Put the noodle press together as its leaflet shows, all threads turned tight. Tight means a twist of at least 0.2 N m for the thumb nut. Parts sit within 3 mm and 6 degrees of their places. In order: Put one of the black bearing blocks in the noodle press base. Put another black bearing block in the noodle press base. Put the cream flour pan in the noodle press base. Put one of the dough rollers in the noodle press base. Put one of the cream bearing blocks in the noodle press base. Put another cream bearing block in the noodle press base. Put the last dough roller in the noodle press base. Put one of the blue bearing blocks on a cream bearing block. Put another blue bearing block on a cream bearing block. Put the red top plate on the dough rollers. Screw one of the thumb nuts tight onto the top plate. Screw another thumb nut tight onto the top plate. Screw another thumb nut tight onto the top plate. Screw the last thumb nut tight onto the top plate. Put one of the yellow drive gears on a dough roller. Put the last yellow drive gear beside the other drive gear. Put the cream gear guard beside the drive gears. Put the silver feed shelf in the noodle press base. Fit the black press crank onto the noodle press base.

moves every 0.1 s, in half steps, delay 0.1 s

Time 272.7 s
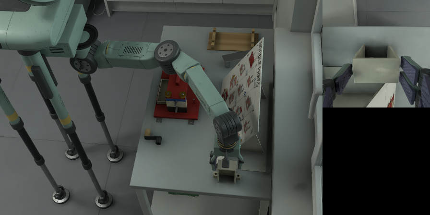C553 R516866454500600500401500515075e473810533

hold
R500500500500500500478
hold
hold
hold
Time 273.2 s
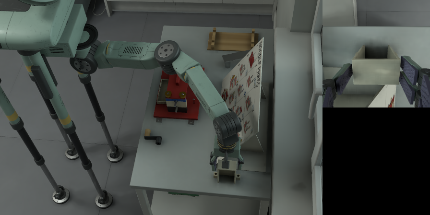C553 R516866454500600500401500515069e473810533

hold
hold
hold
hold
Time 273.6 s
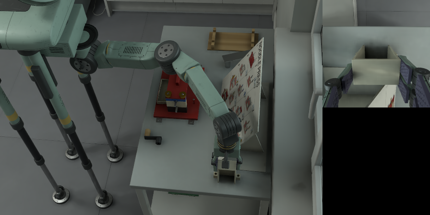C553 R516866454500600500401500515063e473810533

R500498500
R500484500
R500470500
R500464500
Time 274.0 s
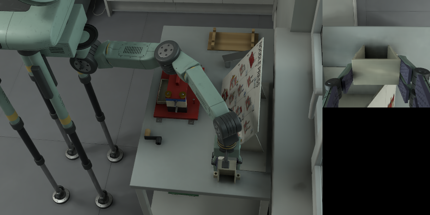C553 R517864454500600500401500515063e472809533

R499468502
R500480500
hold
hold
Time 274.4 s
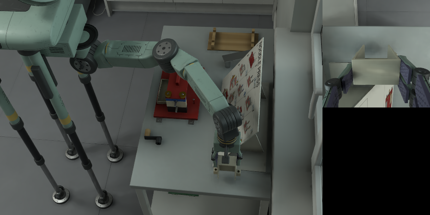C553 R517858454500600500401500515063e471807532

hold
R486478504
R475454509
R463428514
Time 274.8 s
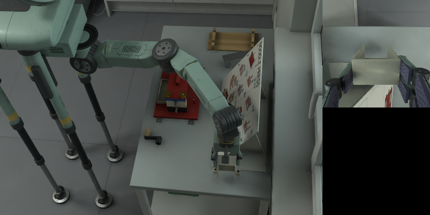C553 R516857455500600500401500515063e471806533

R455420516
R449434518
R446456520
R428476531
